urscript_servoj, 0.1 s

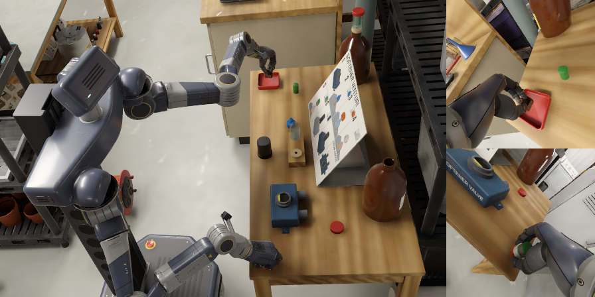R joints 59 52 -89 103 38 -64 24, 506 -174 21, 0 -1 -100, 95 31 0, 27, tips 16 24 124, 23 66 126, 6 67 125, -10 43 56, -22 42 51. L joints 25 80 90 58 -57 -55 -43, 455 696 72, 0 0 -100, -64 -77 0, 6, tips 15 -37 124, 24 -58 125, 6 -57 125, -10 -43 56, -22 -42 51. Torso joints 497. Base. Camera 666 -978 1462, -18 65 -74, 98 13 -13
servoj([1.0367, 0.8999, -1.5465, 1.7893, 0.6569, -1.1253, 0.4144]) # right
rq_move(183) # right
set_thumb([0.016, 0.024, 0.124]) # right
set_index([0.023, 0.066, 0.126]) # right
set_middle([0.006, 0.067, 0.125]) # right
set_ring([-0.010, 0.043, 0.056]) # right
set_little([-0.022, 0.042, 0.051]) # right
servoj([0.4389, 1.3978, 1.5793, 1.0201, -0.9994, -0.9529, -0.7451]) # left
rq_move(240) # left
set_thumb([0.015, -0.037, 0.124]) # left
set_index([0.024, -0.058, 0.125]) # left
set_middle([0.006, -0.057, 0.125]) # left
set_ring([-0.010, -0.043, 0.056]) # left
set_little([-0.022, -0.042, 0.051]) # left
set_torso([0.497])
set_base([0.000, 0.000, 0.0000])

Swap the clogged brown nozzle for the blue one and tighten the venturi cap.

rq_move(223) # right
set_thumb([0.017, 0.038, 0.121]) # right
set_index([0.022, 0.057, 0.124]) # right
set_middle([0.006, 0.061, 0.123]) # right
set_ring([-0.011, 0.044, 0.055]) # right
set_little([-0.022, 0.041, 0.051]) # right
servoj([0.4333, 1.3990, 1.5788, 1.0285, -0.9985, -0.9560, -0.7476]) # left
rq_move(255) # left
set_thumb([0.015, -0.050, 0.120]) # left
set_index([0.023, -0.052, 0.123]) # left
set_middle([0.006, -0.050, 0.122]) # left
set_ring([-0.010, -0.043, 0.055]) # left
set_base([0.000, 0.000, -0.0002])
